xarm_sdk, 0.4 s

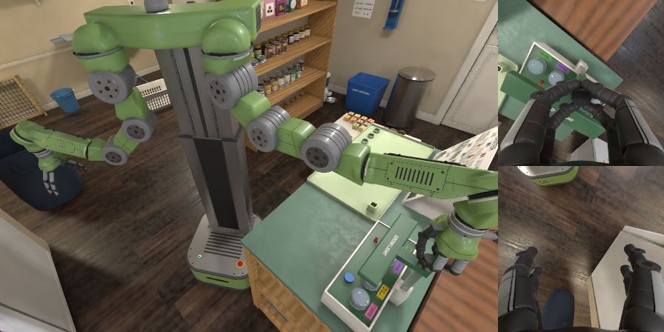R 189 -583 145, 0 0 -100, 100 -10 0, 126, tips 18 -74 147, 18 74 147, -18 74 147, -18 -74 147. L 362 739 263, 0 0 -100, 100 3 0, 0, tips 19 8 146, 18 -8 146, -18 -7 145, -18 9 146. Base. Camera 701 412 853, -69 -21 -69, -22 97 -8
right.set_servo_cartesian([189.0, -582.8, 144.6, 179.9, -0.1, 84.3])
right.set_gripper_position(850)
right.move_thumb(18.4, -73.8, 146.7)
right.move_index(18.4, 73.7, 146.7)
right.move_middle(-18.4, 73.7, 146.7)
right.move_ring(-18.4, -73.7, 146.7)
left.set_servo_cartesian([362.0, 738.5, 262.8, 179.9, -0.2, 91.6])
left.set_gripper_position(2)
left.move_thumb(19.1, 8.0, 146.0)
left.move_index(18.4, -8.3, 145.9)
left.move_middle(-18.4, -6.7, 145.5)
left.move_ring(-18.4, 8.6, 145.5)
base.move(0.0, 0.0, 0.0)

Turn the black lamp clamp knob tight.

right.set_servo_cartesian([189.1, -582.8, 144.7, 179.9, -0.1, 84.3])
right.move_middle(-18.4, 73.6, 146.7)
right.move_ring(-18.4, -73.6, 146.7)
left.set_servo_cartesian([362.1, 738.6, 262.7, 180.1, -0.4, 46.7])
left.set_gripper_position(0)
left.move_thumb(18.1, 9.0, 146.0)
left.move_index(18.4, -7.4, 146.1)
left.move_middle(-18.4, -7.7, 145.4)
left.move_ring(-18.4, 8.9, 146.9)
